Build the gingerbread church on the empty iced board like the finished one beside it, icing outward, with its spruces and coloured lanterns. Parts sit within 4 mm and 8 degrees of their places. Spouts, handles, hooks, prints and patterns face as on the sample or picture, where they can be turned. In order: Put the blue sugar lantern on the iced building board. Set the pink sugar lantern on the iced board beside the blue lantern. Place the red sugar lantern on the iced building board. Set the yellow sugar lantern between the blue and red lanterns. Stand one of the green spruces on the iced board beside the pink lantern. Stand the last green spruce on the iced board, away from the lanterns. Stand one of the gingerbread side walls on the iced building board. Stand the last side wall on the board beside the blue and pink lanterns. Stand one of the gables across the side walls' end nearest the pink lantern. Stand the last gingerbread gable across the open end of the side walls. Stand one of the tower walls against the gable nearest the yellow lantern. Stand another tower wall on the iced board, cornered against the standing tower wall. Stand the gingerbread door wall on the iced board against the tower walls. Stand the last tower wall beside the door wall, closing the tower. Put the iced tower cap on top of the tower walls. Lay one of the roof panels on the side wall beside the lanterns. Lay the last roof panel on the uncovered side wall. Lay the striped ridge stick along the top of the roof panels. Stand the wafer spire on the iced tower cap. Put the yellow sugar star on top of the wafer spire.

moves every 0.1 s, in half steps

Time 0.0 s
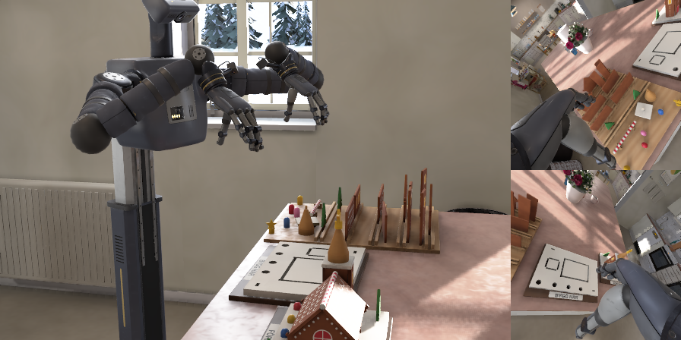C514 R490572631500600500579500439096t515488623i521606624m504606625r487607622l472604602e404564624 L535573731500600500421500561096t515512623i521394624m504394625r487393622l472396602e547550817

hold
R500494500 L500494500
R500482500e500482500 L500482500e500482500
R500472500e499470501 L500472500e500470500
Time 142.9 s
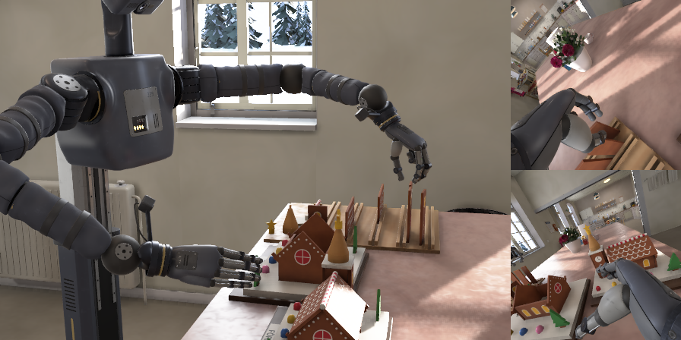C514 R488618551557544569582480446096t515488623i521606624m504606625r487607622l472604602e374562534 L599599654503600501416502554025t515473624i524433626m506433625r490460566l478461559e529542730

L562512530497466505500
L536520519499478501500
L515526508500490500500
L503520500
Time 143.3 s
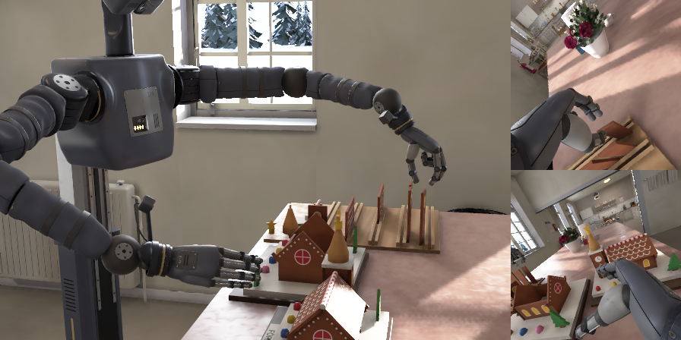C514 R488618551557544569582480446096t515488623i521606624m504606625r487607622l472604602e374562534 L608603659500600500408500538025t515473624i524433626m506433625r490460566l478461559e530544725

L500508500
hold
hold
hold
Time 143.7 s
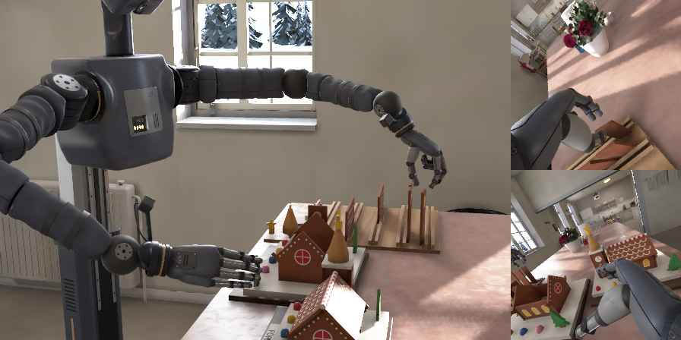C514 R488618551557544569582480446096t515488623i521606624m504606625r487607622l472604602e374562534 L609604659500600500408500538025t515473624i524433626m506433625r490460566l478461559e530545725

hold
L499512501t500499500i500504499m500502500
L499524501t500496500i500506499m500504500
L499532501i500506500
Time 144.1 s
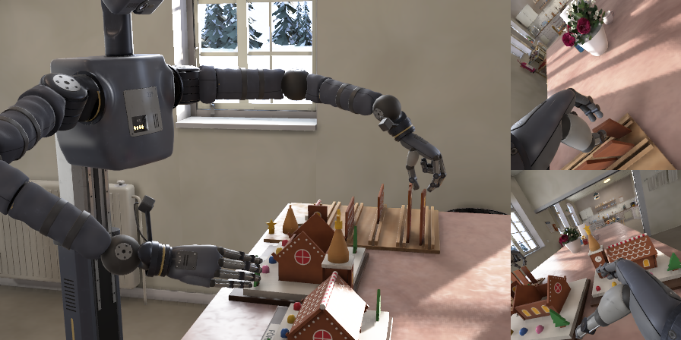C514 R488618551557544569582480446096t515488623i521606624m504606625r487607622l472604602e374562534 L608608659500600500408500539019t515471624i524438625m506436625r490460566l478461559e530546725

L499530501t500496500m500504500
L500516500t500497500i500504500m500504500
L500504500t500497500i500505500m500504500
Lt500497500i500505500m500504500
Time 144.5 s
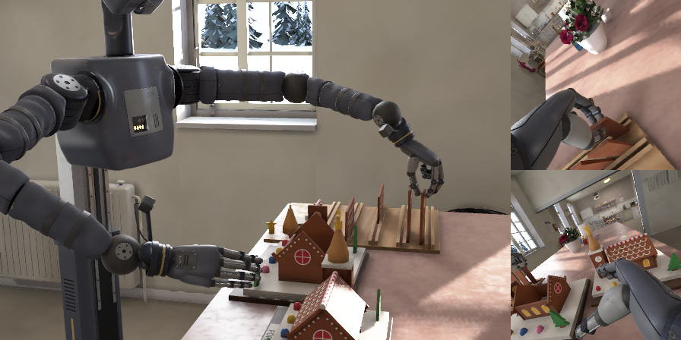C514 R488618551557544569582480446096t515488623i521606624m504606625r487607622l472604602e374562534 L608611659500600500408500539011t515467624i524443625m506440625r490460566l478461559e530548725

Lt500497500i500505500m500504500
Lt500497500i500506500m500504500
Lt500496500m500504500
L500500500t500501500i499501499m500504500
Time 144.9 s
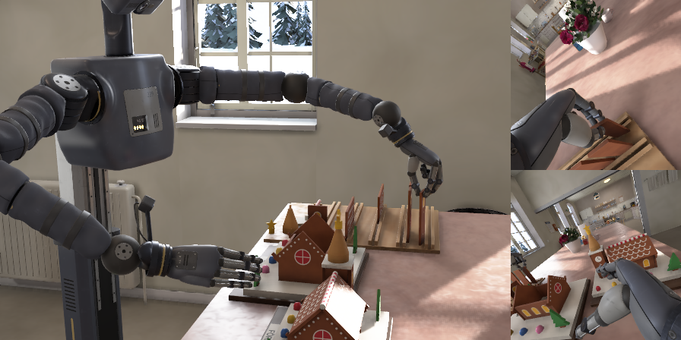C514 R488618551557544569582480446096t515488623i521606624m504606625r487607622l472604602e374562534 L608611659500600500408500539004t515465625i525447626m506445625r490460566l478461559e530548725

Li499500499m500504500
L500498500t500496499i499504499m500500499
L500484500t501488497i499507498m500502498r500500498l501500499
L500462500t502482494i498509497m500504497r500500497l501500497e500478506
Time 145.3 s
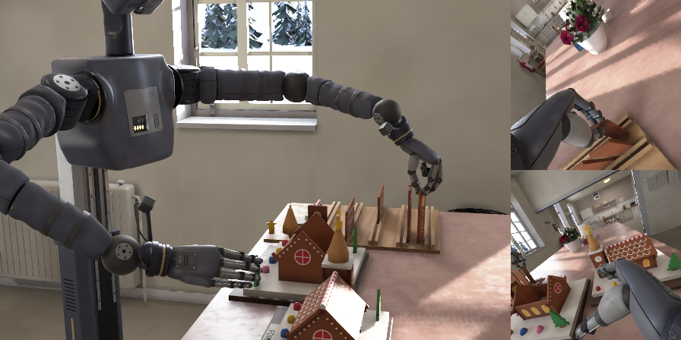C514 R488618551557544569582480446096t515488623i521606624m504606625r487607622l472604602e374562534 L608610659500600500408500539003t515465624i524448626m506445625r490460566l479461559e530547725

L499436499t502482493i497509496m500508496e500464506
L496416493t502483494r500500497
L493408477i497510496r500500497l500500498
L485410460500498500500l500500498
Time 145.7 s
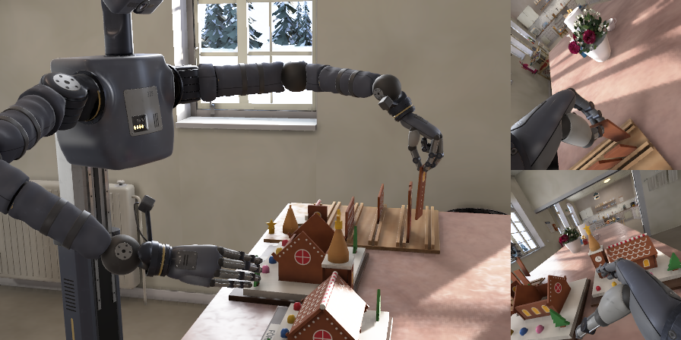C514 R488618551557544569582480446096t515488623i521606624m504606625r487607622l472604602e374562534 L607591656500600500408500538001t514463624i523448625m507446625r490460561l479460555e530540725

L470420446499496501500t503484494r500500497l500499498
L454434439498496504500
L433450447498496510500r500499497l500499498e498470489
L414464459498496515500e497470497
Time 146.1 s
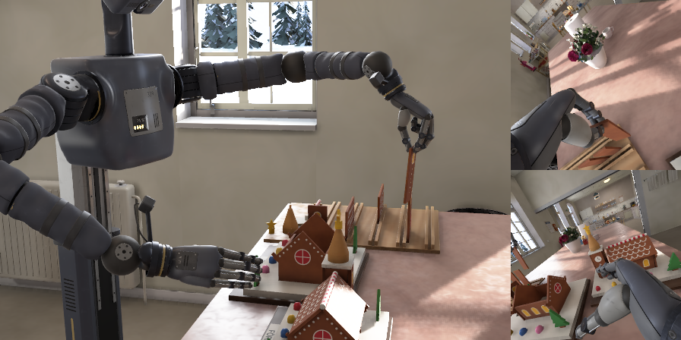C514 R488618551557544569582480446096t515488623i521606624m504606625r487607622l472604602e374562534 L598579645497600499407497536001t515463624i524449626m507446625r491460559l479459554e530533721

L404482468499496523500e496478504
L404500471500496530500r499499498l500499498
L417518464500496533500
L431538460500496533500
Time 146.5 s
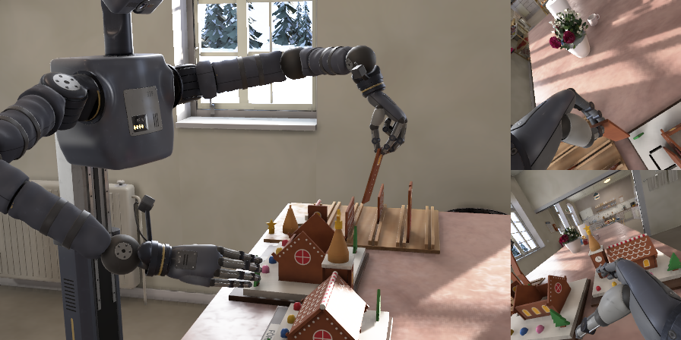C514 R488618551557544569582480446096t515488623i521606624m504606625r487607622l472604602e374562534 L577578638477597497408480533001t515463624i524449626m507446625r490459556l478458551e530530720

L447562462501496528500r500498499
L458580471502498523500
L467592481501500516500e504536486
L475592493500500508500e503536495
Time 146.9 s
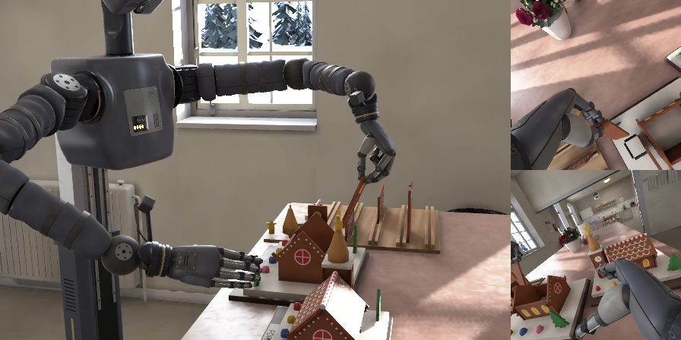C514 R488618551557544569582480446096t515488623i521606624m504606625r487607622l472604602e374562534 L566597630461592498412463531001t515463624i524449626m507446625r490457556l478458551e531537714

L482574498e501530499
L489552499
L494526500
hold
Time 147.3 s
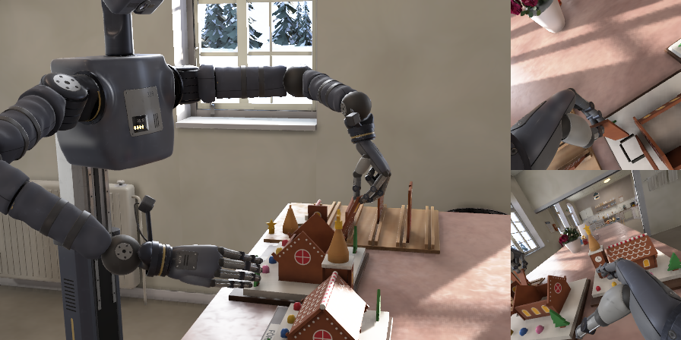C514 R488618551557544569582480446096t515488623i521606624m504606625r487607622l472604602e374562534 L564606630460592498413463531001t515463624i524449626m507446625r490457556l478458551e531542714

hold
hold
L497502503501490501500t504484495
L494506505501482504500
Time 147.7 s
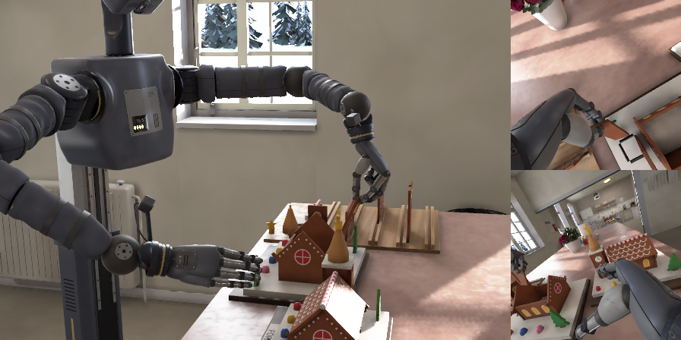C514 R488618551557544569582480446096t515488623i521606624m504606625r487607622l472604602e374562534 L563607631459591496411462526001t515464624i524449626m507446625r490457556l478458551e531542714

L494506505503478506500
L494506505503478506500
L493506504501478504500
L493506507501480504500
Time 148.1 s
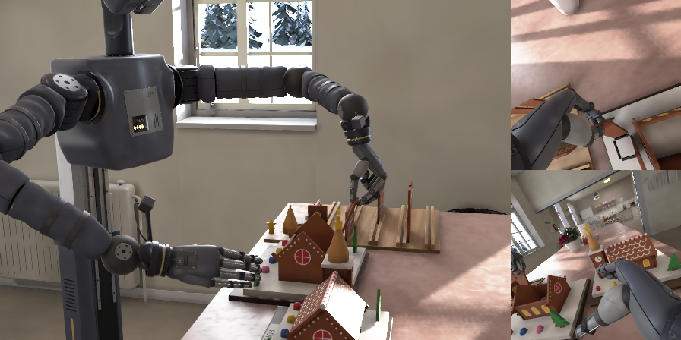C514 R488618551557544569582480446096t515488623i521606624m504606625r487607622l472604602e374562534 L562608631457590491410459513001t515464624i524448626m507446624r490457556l478458551e531543714

L496506504501488504500
L499506501
L502506496500504500500
L503504495501510499500
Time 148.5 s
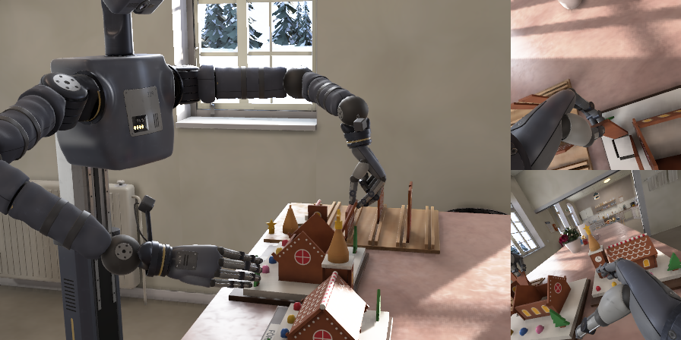C514 R488618551557544569582480446096t515488623i521606624m504606625r487607622l472604602e374562534 L561610631456589490410457510001t515464624i524448626m507446624r490457556l478458551e531543714

L502502493500512497500
L497500494497510494500
L489496502496506487500
L480490510495500480500e497486535
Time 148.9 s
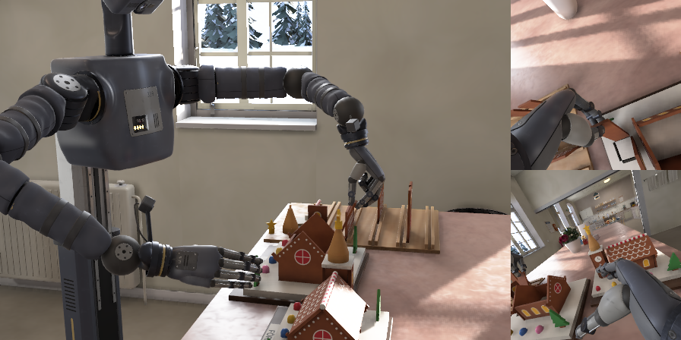C514 R488618551557544569582480446096t515488623i521606624m504606625r487607622l472604602e374562534 L561610631460591492409462516001t515464624i524448626m507446624r490457556l478458551e531543715

L474488516493498477500e497484538
L474490516493498480500e495486537
L474494513494496481500
L477496510497496481500m499506497
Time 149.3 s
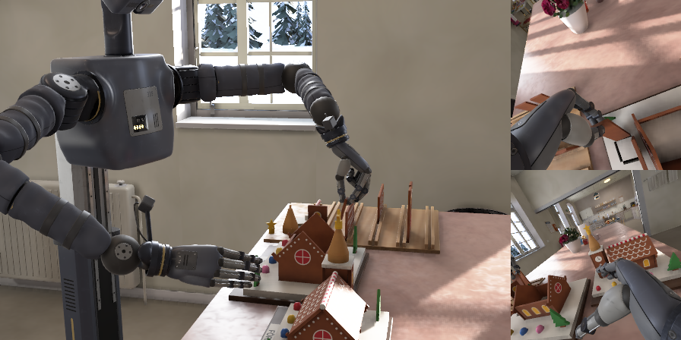C514 R488618551557544569582480446096t515488623i521606624m504606625r487607622l472604602e374562534 L555608634478596486403480515001t515464624i524448626m507446624r490457556l478458551e530541723

L479498500502498485500
L479500492508498485500
L478502485512498486500
L478504482514498485500
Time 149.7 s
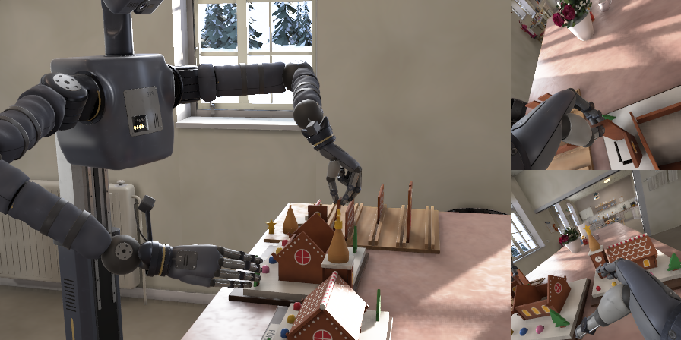C514 R488618551557544569582480446096t515488623i521606624m504606625r487607622l472604602e374562534 L551608632489599492401490512001t515463624i524449626m507446625r490457556l478458551e531540720

L475504485509500484500
L474506492504502483500
L476510500501500486500
L481510503499500490500
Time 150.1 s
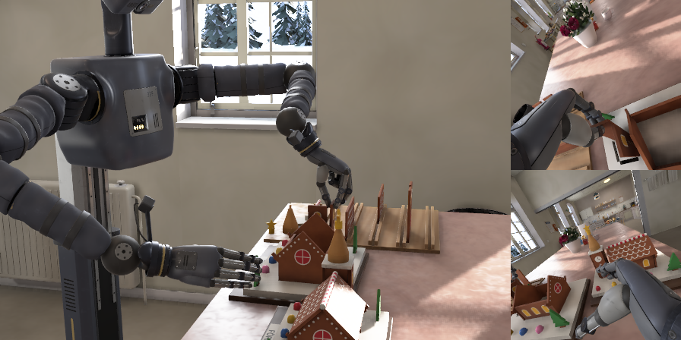C514 R488618551557544569582480446096t515488623i521606624m504606625r487607622l472604602e374562534 L546610631500600494401501512001t515463624i524448626m507446625r490457556l478458551e531540714

L490506501499500496500
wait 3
Lt503488496i498508497m499505498
L501498501t501496499i499503499m500502499
Lt500501500i500499500m500499500
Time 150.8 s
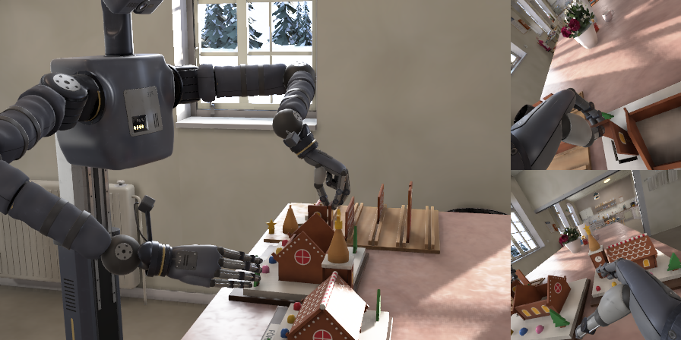C514 R488618551557544569582480446096t515488623i521606624m504606625r487607622l472604602e374562534 L546610631501600494401502512002t515464624i524448626m507446625r490457556l478458551e531541714

L500498500499500499500t500502500i500498500m500498500
Lt500503500i500496500m500497500
Lt500504500i500496500m500496500
Li500492500m500495500r500502504l500502504
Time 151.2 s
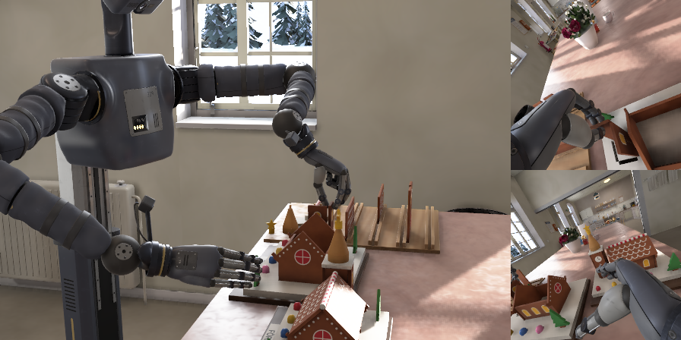C514 R488618551557544569582480446096t515488623i521606624m504606625r487607622l472604602e374562534 L546610631502600494401503512009t515467625i524445626m507443625r490457556l478458551e531541714

Lt500501500i500494500l500501503
Lt500498500i500497500m500499500r500502507l501502506
L500488500t500504500i500493500m500494501
L500470500r500500504l500500503e499476501
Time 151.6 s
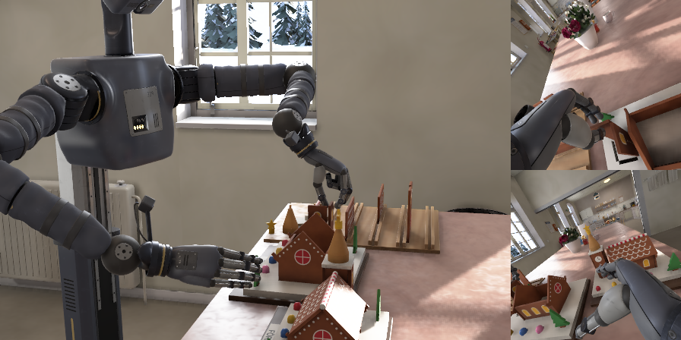C514 R488618551557544569582480446096t515488623i521606624m504606625r487607622l472604602e374562534 L546609631502600494401503512015t515468625i524439626m507439625r490459562l479461556e531540715

L504462504m499495500r500500502l500500502e498474510
L512464511501502501500r500500502l500500502
L534470526501504501500r500500502
L560472543501506501500
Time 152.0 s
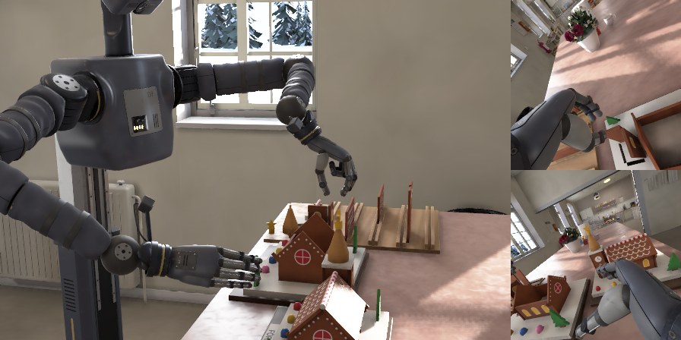C514 R488618551557544569582480446096t515488623i521606624m504606625r487607622l472604602e374562534 L549601633502600494401502514024t515473625i524433626m506434625r490459565l478461559e530536719

L579474558501506501500
L593478567503506500500e485490567
L595486573503506500500e484494560
L597494575503506500500e484504554
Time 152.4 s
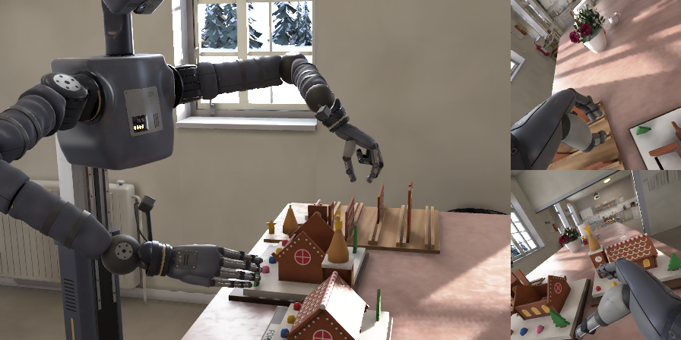C514 R488618551557544569582480446096t515488623i521606624m504606625r487607622l472604602e374562534 L568597647500600496402501519024t515473625i524433626m506434625r490459566l478461559e527535733

L595502576503506500500e486510545
L595508579503508500500e488508535
L592512581501506499500e490508528
L589514584501506499500e490510525
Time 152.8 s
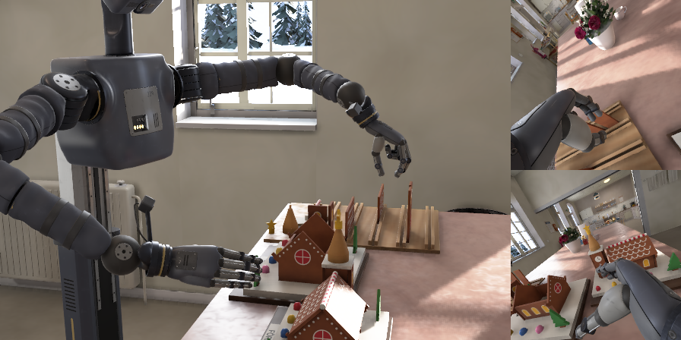C514 R488618551557544569582480446096t515488623i521606624m504606625r487607622l472604602e374562534 L589598665500600498403500524024t515473625i524433626m506434625r490459566l478461559e525536741

L578516578503506500500
L566518567
L546520548501502499500
L527522527501502499500
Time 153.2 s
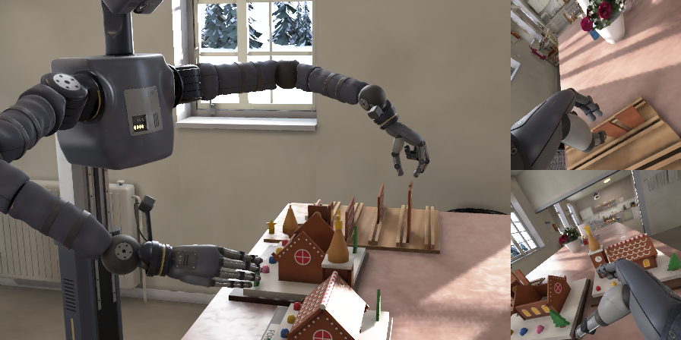C514 R488618551557544569582480446096t515488623i521606624m504606625r487607622l472604602e374562534 L603602679499600499404499527024t515473625i524433626m506434625r490459566l478461559e524539743

L511516509501502499500
L501506501
hold
hold
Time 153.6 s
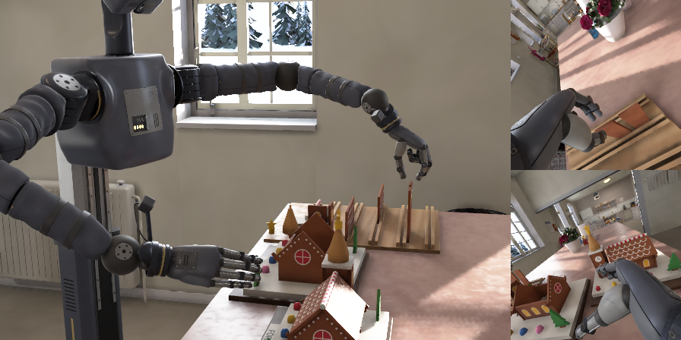C514 R488618551557544569582480446096t515488623i521606624m504606625r487607622l472604602e374562534 L605604681500600500404500528024t515473625i524433626m506434625r490459566l478461559e524540742

L499512501t500497500i500503500m500501500
L499526501500502500500t500494500i500506500m500505500
L500532500i500506500
L500528500t500495500i500506500m500505500
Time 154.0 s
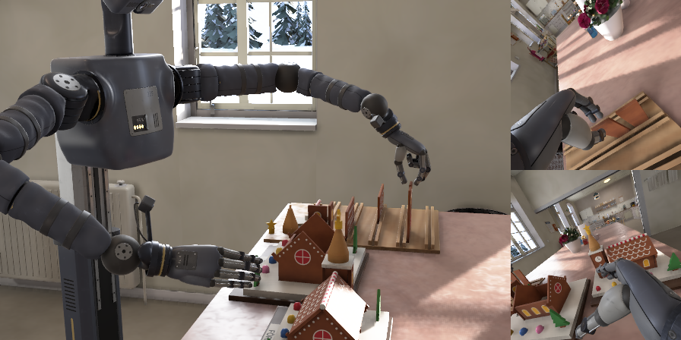C514 R488618551557544569582480446096t515488623i521606624m504606625r487607622l472604602e374562534 L605609681500600500404500528016t515468625i524438626m506437625r490459566l478461559e524542742

L500516500t500495500i500506500m500505500
Lt500495500i500506500m500505500
L499500499t500495500i500507500m500505500
Lt500495500i500507499m500505500
